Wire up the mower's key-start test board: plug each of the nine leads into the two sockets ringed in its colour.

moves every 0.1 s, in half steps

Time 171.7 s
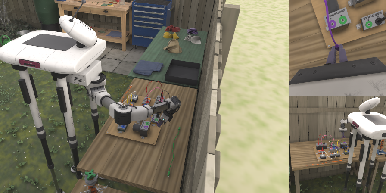C535 R533761547462591515536499593011e480696489

R425494524517490550500e517528508
R425500524517490550500e517534508
R431502524517492547500e517542508
R446508519514492542500e515538508
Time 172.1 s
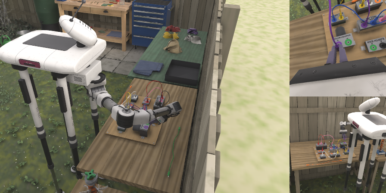C535 R518761551433571522530500595011e483703490

R465510512510494531500
R482510505504498517500
hold
R500500500500500500500
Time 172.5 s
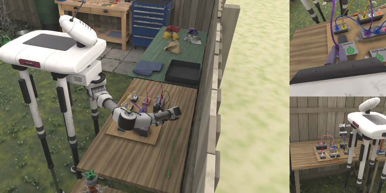C535 R513762553423559522528500596011e484707491

hold
R501502501
R500516500502500504500e510498507
R503526500503500508500
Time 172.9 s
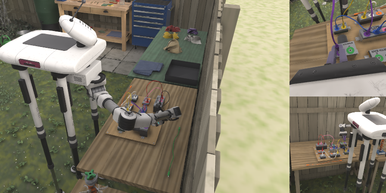C535 R514763553422558523528500596011e485707492

R503526500502500507500
R500522500e510498507
R500514500e507490504
R500514500e506498503
